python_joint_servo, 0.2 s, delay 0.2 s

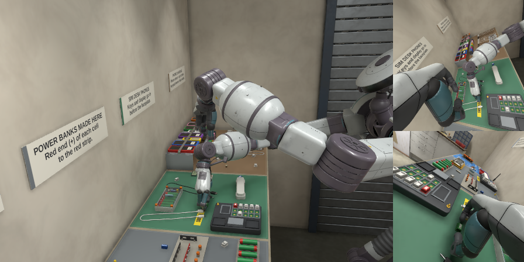R joints 98 15 -68 64 91 -69 -47, 842 99 2, 0 0 -100, 4 100 0, 21, tips 24 29 133, 25 87 135, 8 55 93. L joints 133 50 -81 82 112 -78 -25, 799 248 383, 0 0 -100, -50 87 0, 10, tips 24 -37 133, 26 -80 136, 9 -55 93. Torso joints 413. Base. Camera 599 1330 773, 20 -93 -31, -98 -20 -4
right.servo_j([1.716, 0.261, -1.185, 1.125, 1.589, -1.203, -0.820])
right.gripper.move(0.021)
right.move_thumb(0.024, 0.029, 0.133)
right.move_index(0.025, 0.087, 0.135)
right.move_middle(0.008, 0.055, 0.093)
left.servo_j([2.327, 0.875, -1.405, 1.429, 1.961, -1.357, -0.438])
left.gripper.move(0.010)
left.move_thumb(0.024, -0.037, 0.133)
left.move_index(0.026, -0.080, 0.136)
left.move_middle(0.009, -0.055, 0.093)
torso.move(0.413)
base.move(0.000, 0.000, 0.000)

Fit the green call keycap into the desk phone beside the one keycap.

right.servo_j([1.720, 0.260, -1.183, 1.125, 1.590, -1.208, -0.817])
right.gripper.move(0.019)
right.move_thumb(0.024, 0.032, 0.133)
right.move_index(0.025, 0.084, 0.135)
right.move_middle(0.008, 0.054, 0.093)
left.move_index(0.026, -0.080, 0.135)
left.move_middle(0.009, -0.054, 0.092)
